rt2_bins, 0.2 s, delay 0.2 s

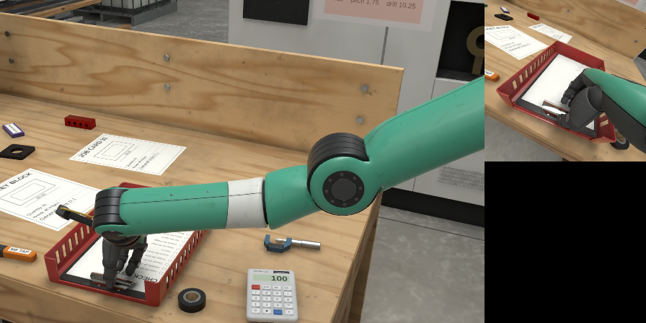R 841 60 847, 23 3 -97, 9 -100 -1, 28, tips 23 32 154, 30 80 155, 5 80 153. Camera 298 840 1555, 31 -84 -44, -93 -36 4

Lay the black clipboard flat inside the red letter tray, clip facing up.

0 121 127 154 128 128 128 180 127 129 128 128 128 128 128 130 129
